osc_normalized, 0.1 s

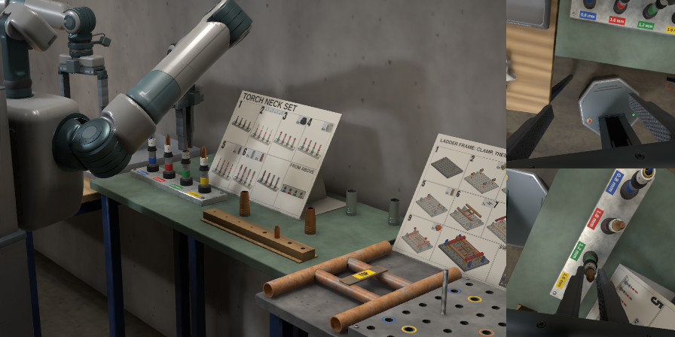R 570 -85 140, 0 0 -100, 100 6 0, 21. L 384 120 241, 0 0 -100, 0 -100 0, 128. Base. Camera -1234 -1517 757, 80 53 -29, 55 -83 -1

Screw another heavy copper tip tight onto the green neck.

[0.000, 0.000, -0.006, 0.000, 0.000, 0.264, 0.58, 0.000, 0.000, 0.000, 0.000, 0.000, 0.000, -1.00, 0.000, 0.000, 0.000]
